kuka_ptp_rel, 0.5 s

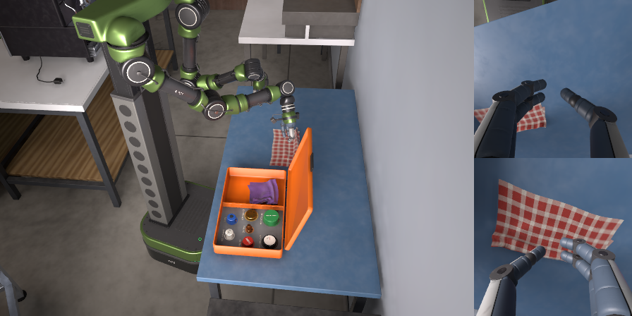R joints -47 39 53 140 97 96, 541 168 71, 0 0 -100, -61 79 0, 22, tips 0 -20 145, 12 19 146, -12 19 146. L joints 6 -15 133 -41 -105 -115, 345 320 125, 1 0 -100, 6 100 0, 22, tips 0 20 145, 12 -19 147, -12 -19 147. Torso joints 673. Base. Camera 927 -1199 1334, -31 64 -70, 92 39 -5

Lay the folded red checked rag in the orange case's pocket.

R: PTP_REL {A1 -0.22, A2 0.78, A3 -2.68, A4 0.27, A5 -0.59, A6 2.34}
R: GRIP(22.3)
L: PTP_REL {A1 0.77, A2 -1.02, A3 1.37, A4 -0.86, A5 -2.08, A6 2.11}
L: GRIP(22.3)
